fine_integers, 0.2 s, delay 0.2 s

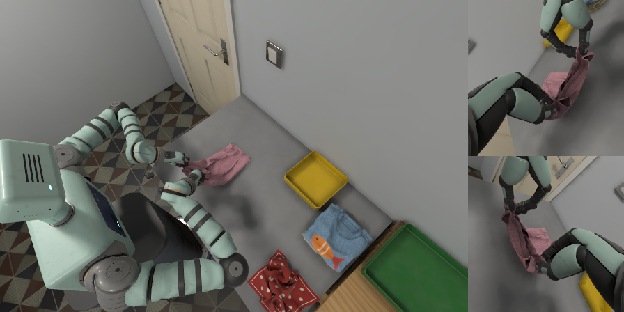R 402 -50 153, 6 2 -100, 88 48 6, 0, tips 13 35 103, 15 48 105, 3 46 105. L 395 60 153, 9 -3 -100, -93 35 -9, 0, tips 14 -36 103, 16 -49 105, 3 -46 104. Base. Camera 371 -455 983, 22 43 -88, 77 -63 -11
40181,-5002,15341,15835,26709,746,0,1336,3487,10292,1494,4758,10528,302,4639,10477,39511,6012,15266,-17525,25405,-1212,0,1409,-3585,10257,1575,-4885,10510,300,-4644,10432,0,0,0

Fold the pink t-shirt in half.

41497,-4934,15360,15837,26709,739,0,1631,5732,9153,1689,2909,9714,393,3836,10074,40926,6139,15177,-17528,25401,-1207,0,1601,-5753,9139,1662,-3046,9694,371,-4016,10086,-3,5,2
